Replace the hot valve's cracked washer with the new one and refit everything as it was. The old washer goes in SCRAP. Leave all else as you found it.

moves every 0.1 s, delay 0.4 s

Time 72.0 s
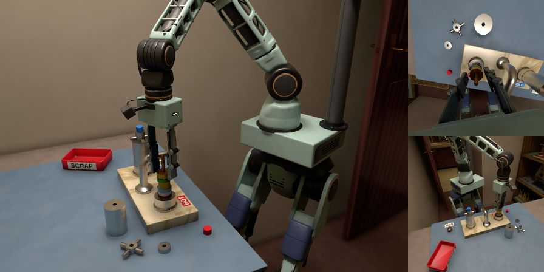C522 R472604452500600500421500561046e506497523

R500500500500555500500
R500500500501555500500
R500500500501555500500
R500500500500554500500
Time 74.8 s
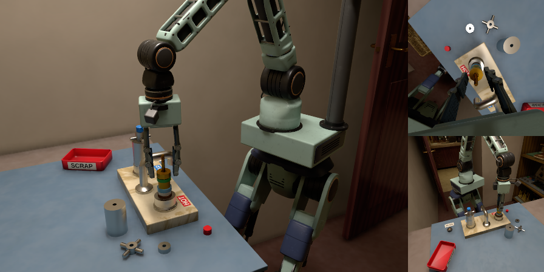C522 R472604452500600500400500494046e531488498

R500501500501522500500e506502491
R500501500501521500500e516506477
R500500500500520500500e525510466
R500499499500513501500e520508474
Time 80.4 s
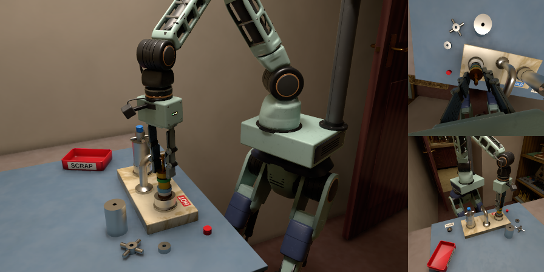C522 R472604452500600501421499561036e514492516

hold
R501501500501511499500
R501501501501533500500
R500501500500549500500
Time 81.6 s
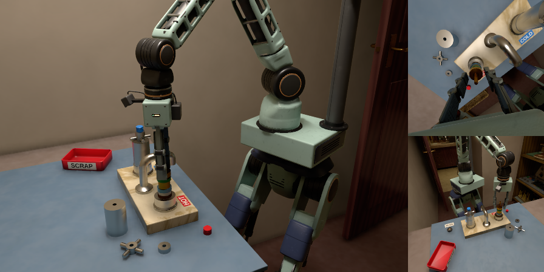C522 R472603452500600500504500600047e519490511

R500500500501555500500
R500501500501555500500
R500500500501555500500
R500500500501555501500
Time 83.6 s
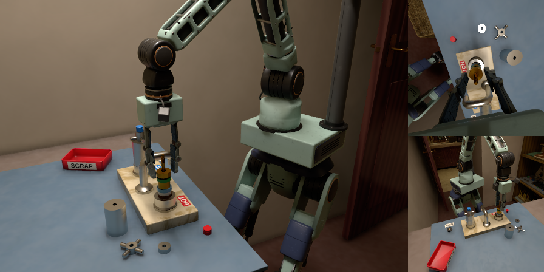C522 R473604452500600500408500461047e534489495

R500500500500536500500
R500500500500526500500
R500501500500523500500e505502492
R501501500500523500500e514506480
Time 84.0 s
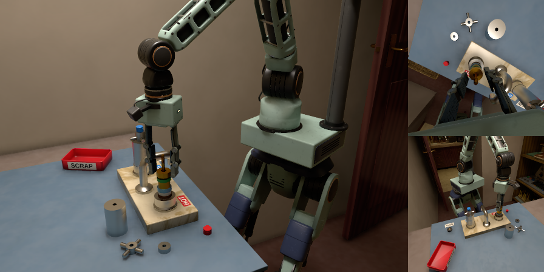C522 R473604452500600500409500542047e537489492

R500500500500516500500e516508477
R500499499500506501500
hold
R499500501501500500495
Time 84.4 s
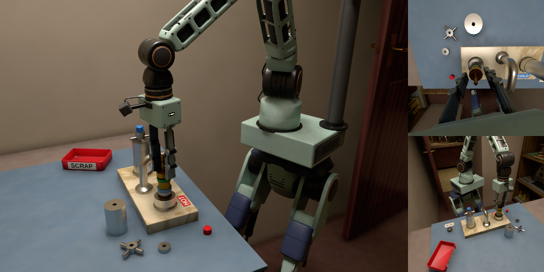C522 R472604452500600500438500579047e538490489

hold
R500500500500500500500
R500500500
hold
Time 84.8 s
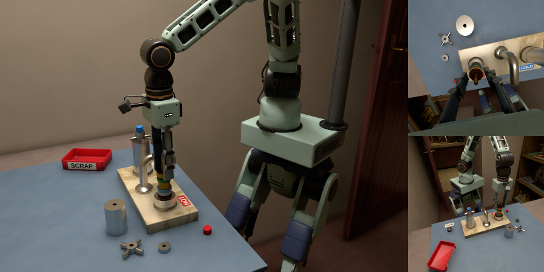C522 R473604452500600500451500587047e543492484

hold
R500500500500500500460
R500500500500500500460
R500500500500500500463
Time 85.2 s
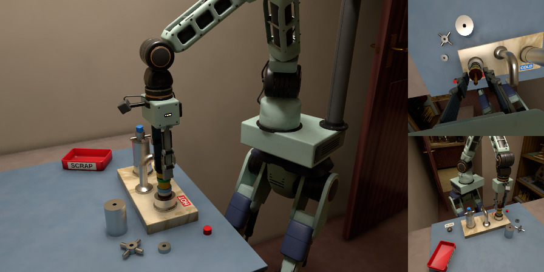C522 R473604452500600500451500587042e543492483

hold
hold
hold
R500500500500495500500
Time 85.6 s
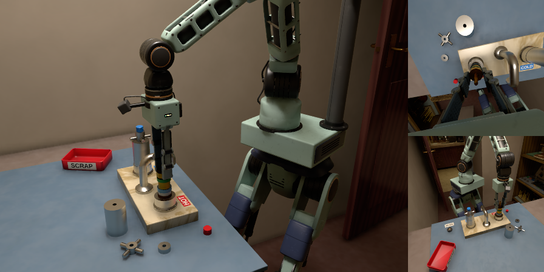C522 R473604452500600500451500587034e543492483

R500500500500475500500
R500500500500455500500
R500500501500447499500
R500499501500445499500
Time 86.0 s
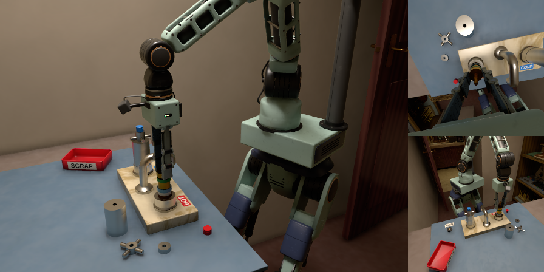C522 R473604452500600500450500587033e543492483

R500499501500445499500
R500499501500445499500
R500499500500446499500
R500499501500446499500
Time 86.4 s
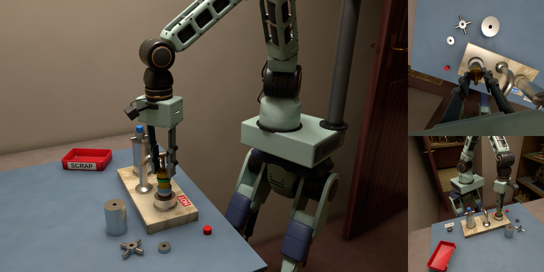C522 R473604452500600500412500547033e540490487

R500499501500445499500
R500499501500446498500
R500499500500445498500
R500498500500445499500
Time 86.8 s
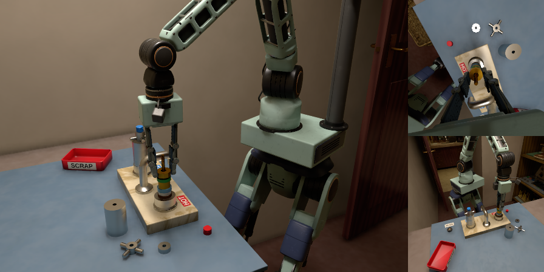C522 R473604452499600500410499457033e537489491

R500498500500445499500
R500498500500446499500
R500498500500445499500
R500498500500446499500
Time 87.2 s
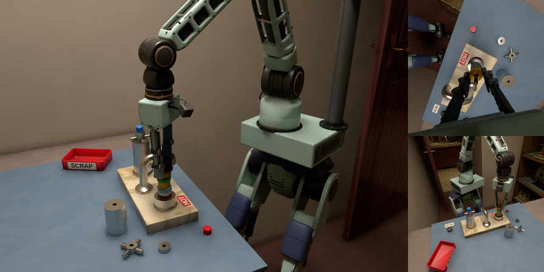C522 R472604452499600500472499404033e534488495

R500498500500446499500
R500498500500445499500
R500498500500445499500
R500497500500451499500
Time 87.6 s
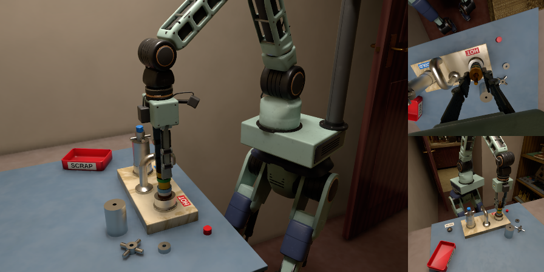C522 R472604452499600500552500414033e532488498

R500498500500470499500
hold
hold
R500498500500496499500
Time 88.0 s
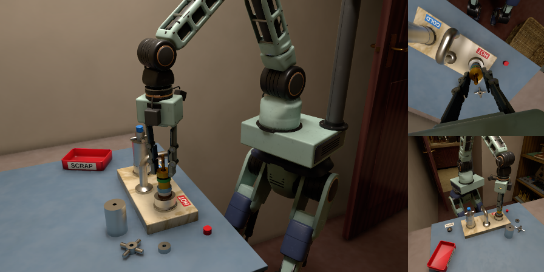C522 R472603452499600500598501479033e529488501

R500498500500477499500
R500498500500456499500
R500498500500447499500
R500497500500445499500
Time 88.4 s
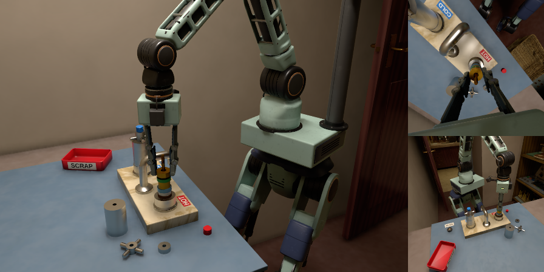C522 R472603452499600500600501497033e528488502

R500497500500445499500
R500497500500445499500
R500497500500445499500
R500497500500444499500
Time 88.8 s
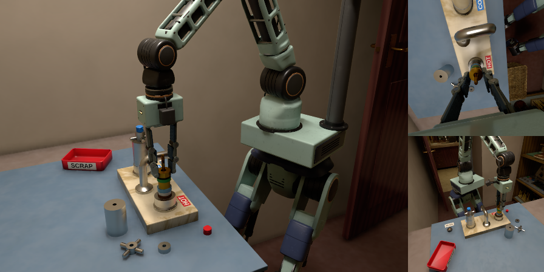C522 R472603452499600500582501558033e527488504

R500497500500445499500
R500497500500448499500
R500497500500468499500
hold
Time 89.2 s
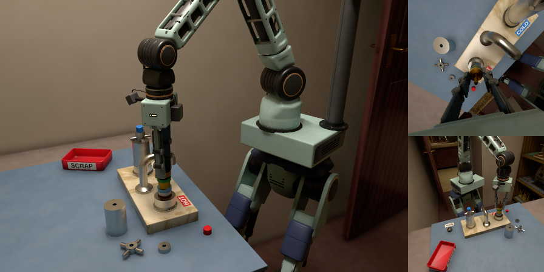C522 R472603452499600500512500599033e524488507

hold
R500498500500500499500
hold
hold
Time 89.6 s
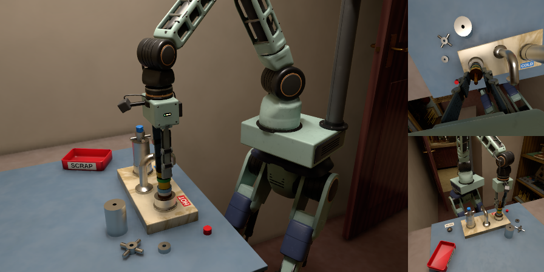C522 R472603452499600500454500589033e521489510

R500498500500500500513
hold
hold
hold
R501500501500504499500
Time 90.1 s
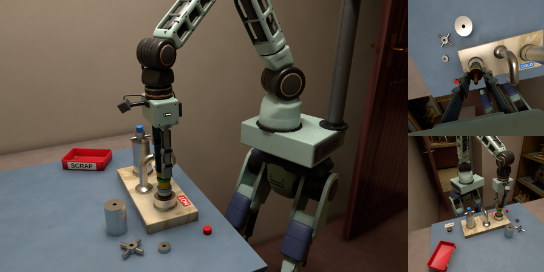C522 R472603452500600500454500589033e521489510

R501500501500522500500
R500500500501541500500
R500501499501550500500
R500501500501551500500
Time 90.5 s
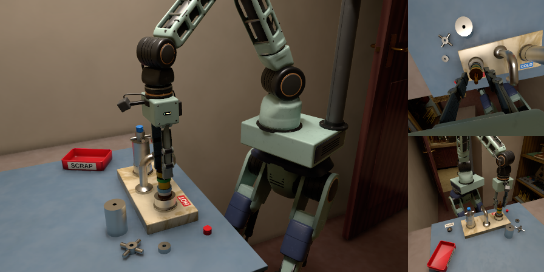C522 R472603452499600500454500589046e521489510

R500500500500552500500
R500500500500552500500
R500501500501551500500
R501501500501551500500
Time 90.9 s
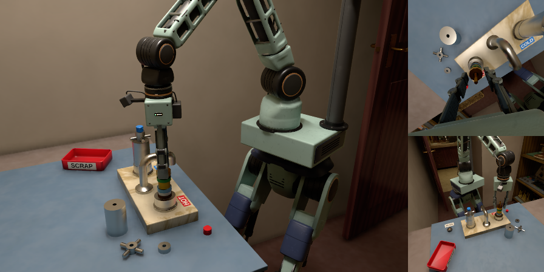C522 R472603452500600500503500600046e523489508

R500500500501552501500
R500500500501552501500
R500500500500552500500
R500500500500551500500
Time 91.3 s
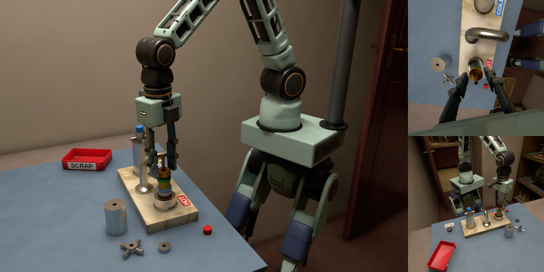C522 R472603452500600500573500568046e525488505

R500500500501552500500
R500500500501552500500
R500501500500552500500
R500501500500547501500
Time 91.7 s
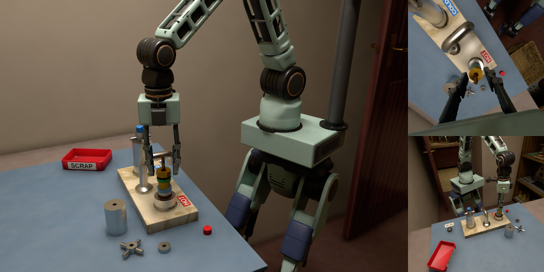C522 R472603452500600500600500497046e528488502

R500500500501530501500
R500500500500510500500
hold
R500500500500500500496
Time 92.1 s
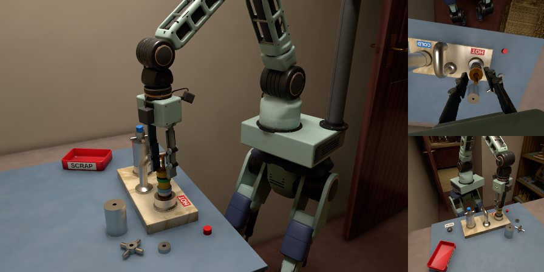C522 R472603452500600500568500427046e530488499

hold
hold
hold
R500500500500499500460
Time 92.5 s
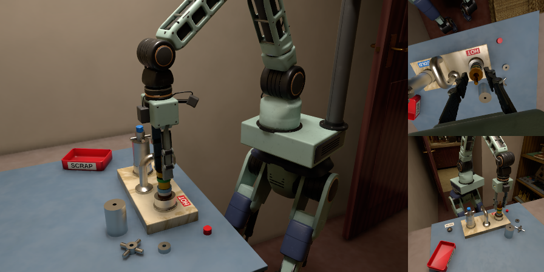C522 R472604452500600500546500411046e531488499

R500500500500500500460
R500500500500500500463
R500500500
hold
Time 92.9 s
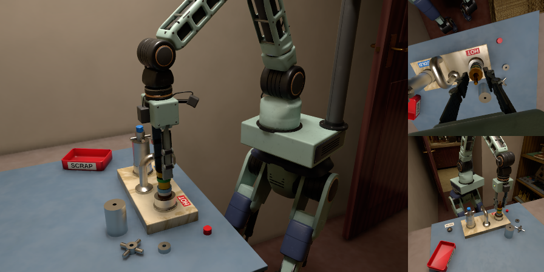C522 R472603452500600500546500411042e531488498

hold
R500500500500496500500
R500499500500477500500
R500499500500456499500
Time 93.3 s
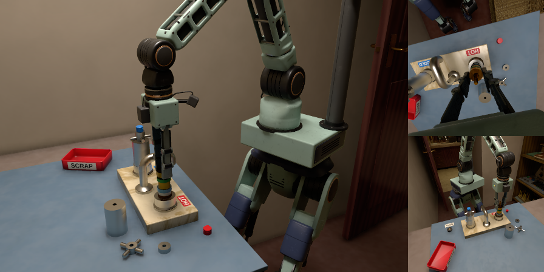C522 R472603452500600500546500411033e531488498

R500499500499447499500
R500498500499446499500
R500498500499445499500
R500498500499444499500
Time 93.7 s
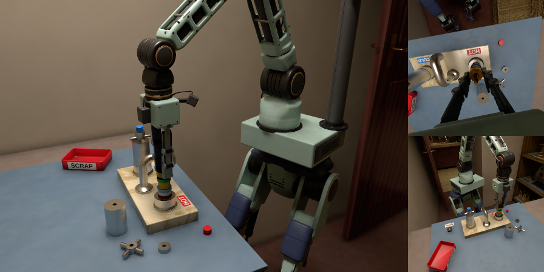C522 R472603452500600500559500419033e531488499

R500498500499445499500
R500497500499445499500
R500497500500446499500
R500497500500449498500
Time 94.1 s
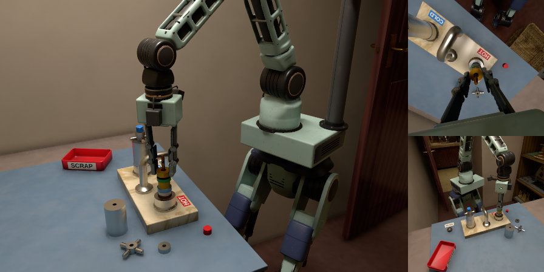C522 R472603452500600500598501478033e528488502

R500497500500468498500
R500497500500488499500
hold
hold
